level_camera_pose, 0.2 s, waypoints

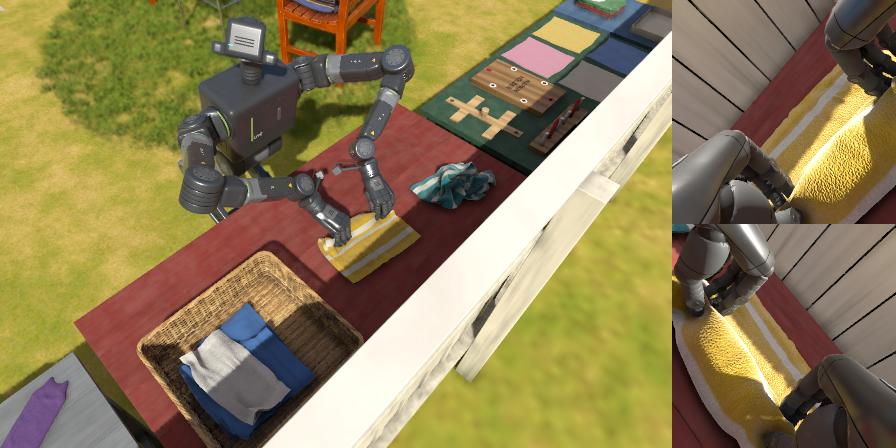R 34 1141 834, 13 98 -12, 91 -16 -39, 9, tips 15 33 124, 16 57 125, 3 56 127, -13 51 123, -27 50 109. L 156 1140 926, 13 98 -13, -43 17 89, 7, tips 16 -31 124, 20 -54 126, 3 -52 127, -13 -49 122, -28 -49 109. Base. Camera 1951, 1 79 61, 100 -2 0
R509785459513598488591484461009t500500500i500500500m500500500r500500500l500500500 L539785482513598487457517589007t500500500i500500500m500500500r500500500l500500500 B500500500

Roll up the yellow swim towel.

R509783457507600493591491460001t504536483i503477491m503484493r500495498l500499500 L539783482507600493456509589000t504460482i499524489m502515492r500501499
